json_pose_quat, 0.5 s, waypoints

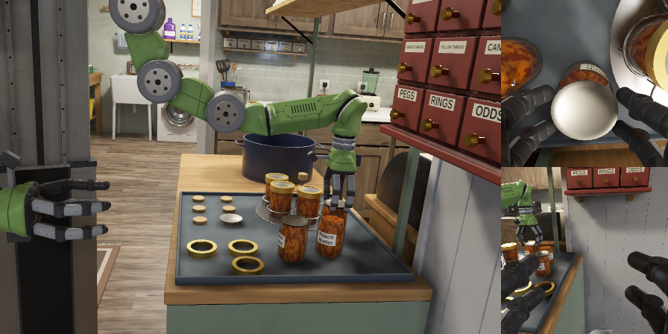R 443 34 230, 32 95 0, 95 -32 0, 81, tips 18 -49 147, 18 48 146, -18 48 146, -18 -49 147. L 355 670 110, 0 0 -100, -85 53 0, 57, tips 18 37 146, 18 -36 147, -18 -35 147, -18 36 146. Base. Camera 1091 -131 485, -79 55 -27, 56 83 7
{"right": {"position": [0.443, 0.034, 0.230], "rotation": [0.412, -0.574, -0.414, -0.574], "gripper": 0.081, "thumb": [0.018, -0.049, 0.147], "index": [0.018, 0.048, 0.146], "middle": [-0.018, 0.048, 0.146], "ring": [-0.018, -0.049, 0.147]}, "left": {"position": [0.355, 0.670, 0.110], "rotation": [0.001, -0.487, 0.873, -0.001], "gripper": 0.057, "thumb": [0.018, 0.037, 0.146], "index": [0.018, -0.036, 0.147], "middle": [-0.018, -0.035, 0.147], "ring": [-0.018, 0.036, 0.146]}, "base": [0.000, 0.000, 0.000]}

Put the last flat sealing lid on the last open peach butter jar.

{"right": {"rotation": [0.413, -0.574, -0.414, -0.574], "index": [0.018, 0.049, 0.146], "ring": [-0.018, -0.048, 0.147]}, "left": {"position": [0.353, 0.670, 0.115], "rotation": [0.001, -0.487, 0.874, -0.001], "gripper": 0.066, "thumb": [0.018, 0.041, 0.146], "index": [0.018, -0.041, 0.147], "middle": [-0.018, -0.042, 0.147], "ring": [-0.018, 0.041, 0.147]}}
